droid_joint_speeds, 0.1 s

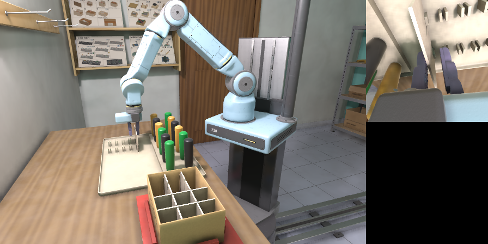R joints 37 42 12 109 -25 35 -83, 490 -231 68, 0 0 -100, 87 -50 0, 18. Torso joints 515. Camera 996 536 427, -68 -66 -33, -69 72 -2

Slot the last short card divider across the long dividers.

[0.00, 0.00, 0.00, 0.00, 0.00, 0.00, 0.00, 1.00, 0.000]
